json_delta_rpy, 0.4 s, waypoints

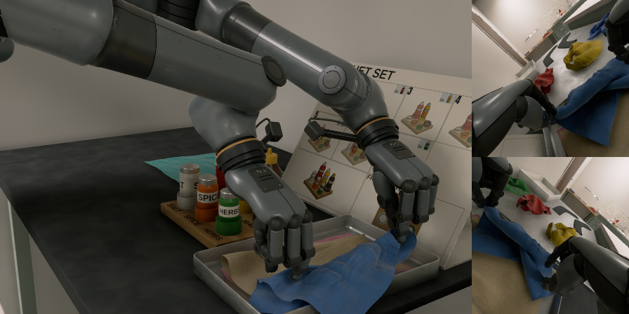R 613 -3 57, 2 -1 -100, 81 -58 2, 9, tips 17 29 123, 25 64 125, 6 44 75, -13 40 66. L 758 133 67, 13 -9 -99, -70 69 -15, 0, tips 13 -41 124, 24 -50 125, 6 -45 64, -14 -43 56. Base. Camera 749 -626 390, -29 91 -28, 95 31 1

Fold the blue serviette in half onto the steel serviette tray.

{"right": {"position": {"x": 6.4, "y": -2.6, "z": 27.7}, "thumb": {"thumb_x": 0.1, "thumb_y": -0.2, "thumb_z": 0.0}, "index": {"index_x": -0.4, "index_y": -0.6, "index_z": 0.0}, "middle": {"middle_x": 0.0, "middle_y": 0.4, "middle_z": -0.6}, "ring": {"ring_x": -0.1, "ring_y": 0.4, "ring_z": -0.2}}, "left": {"position": {"x": -0.5, "y": 9.2, "z": 1.4}, "rotation": {"roll": 0.2, "pitch": -0.4, "yaw": -1.3}, "thumb": {"thumb_x": 6.3, "thumb_y": -17.7, "thumb_z": -6.3}, "index": {"index_x": -0.9, "index_y": 16.4, "index_z": -7.6}, "middle": {"middle_x": 0.0, "middle_y": 0.0, "middle_z": -0.1}, "ring": {"ring_x": 0.2, "ring_y": 0.7, "ring_z": 0.6}}}
